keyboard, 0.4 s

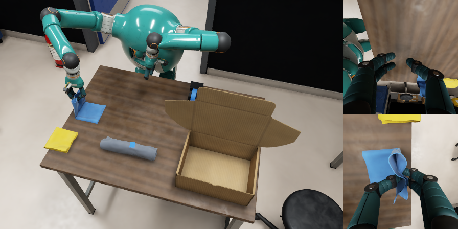R -474 1081 905, -13 99 -10, -96 -10 26, 0, tips 0 -5 142, 12 7 144, -12 6 145. L -113 1011 1005, -18 98 9, -26 4 -96, 23, tips 0 21 146, 12 -20 147, -12 -19 147. Base. Camera 1184, 1 80 60, 100 -1 0

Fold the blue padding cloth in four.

R> d2 s1 j1 L> x1
